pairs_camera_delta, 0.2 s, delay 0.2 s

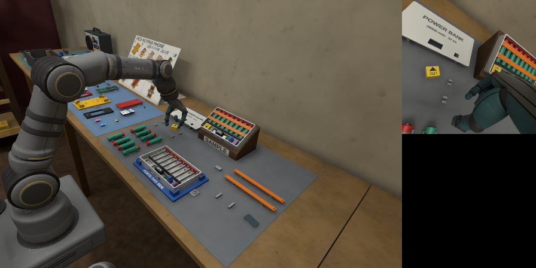R -104 -36 896, -34 85 40, 90 17 41, 22, tips 13 15 105, 13 63 106, 5 37 62. Base. Camera 508, 6 -85 -52

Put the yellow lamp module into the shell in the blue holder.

position x=-5 y=-26 z=+62 rotation rx=-0.9 ry=+32.8 rz=+2.9 grip=-1 thumb thumb_x=+0 thumb_y=+0 thumb_z=+0 index index_x=+0 index_y=-1 index_z=+0 middle middle_x=+0 middle_y=+0 middle_z=+0 | base forward=+0 left=+0 turn_left=+0.0
